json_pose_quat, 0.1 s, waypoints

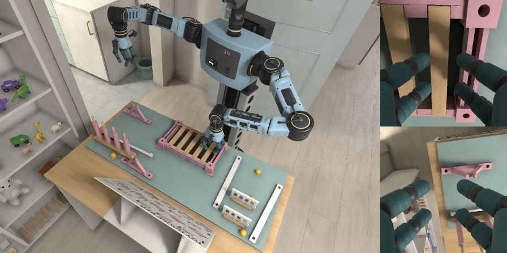R 423 -354 318, 1 0 -100, -15 99 0, 27, tips 19 -22 131, 19 21 131, -19 21 131, -19 -22 131. L 346 193 74, 1 0 -100, -27 96 0, 26, tips 19 21 131, 19 -21 131, -19 -22 131, -19 21 131. Base. Camera 927 570 961, -50 -45 -74, -71 70 5
{"right": {"position": [0.423, -0.354, 0.318], "rotation": [0.003, -0.075, 0.997, 0.001], "gripper": 0.027, "thumb": [0.019, -0.022, 0.131], "index": [0.019, 0.021, 0.131], "middle": [-0.019, 0.021, 0.131], "ring": [-0.019, -0.022, 0.131]}, "left": {"position": [0.346, 0.193, 0.074], "rotation": [0.005, -0.137, 0.991, 0.000], "gripper": 0.026, "thumb": [0.019, 0.021, 0.131], "index": [0.019, -0.021, 0.131], "middle": [-0.019, -0.022, 0.131], "ring": [-0.019, 0.021, 0.131]}, "base": [0.000, 0.000, 0.000]}

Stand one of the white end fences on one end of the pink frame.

{"right": {"position": [0.423, -0.355, 0.318], "thumb": [0.019, -0.020, 0.130], "ring": [-0.019, -0.021, 0.130]}, "left": {"position": [0.363, 0.219, 0.092], "rotation": [0.005, -0.216, 0.976, 0.000], "gripper": 0.027, "index": [0.019, -0.022, 0.131], "ring": [-0.019, 0.021, 0.130]}, "base": [0.000, -0.001, -0.001]}
